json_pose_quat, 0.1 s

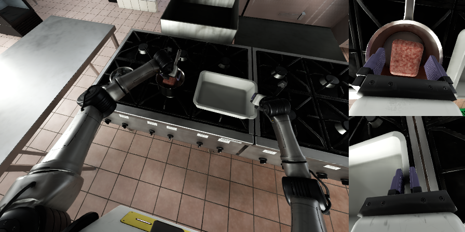R 705 -343 136, 77 5 -64, -3 -99 -11, 16. L 715 172 165, 44 -4 -90, -9 -100 0, 94. Base. Camera 218 16 698, 40 11 -91, 26 -97 0
{"right": {"position": [0.705, -0.343, 0.136], "rotation": [0.042, -0.905, 0.035, -0.422], "gripper": 0.016}, "left": {"position": [0.715, 0.172, 0.165], "rotation": [0.009, 0.973, -0.043, 0.226], "gripper": 0.094}, "base": [0.000, 0.000, 0.000]}

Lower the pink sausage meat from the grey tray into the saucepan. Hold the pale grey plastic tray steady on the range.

{"right": {"position": [0.706, -0.343, 0.136], "rotation": [0.040, -0.905, 0.034, -0.422], "gripper": 0.013}, "left": {"position": [0.713, 0.187, 0.202], "rotation": [0.004, 0.971, -0.035, 0.238]}}
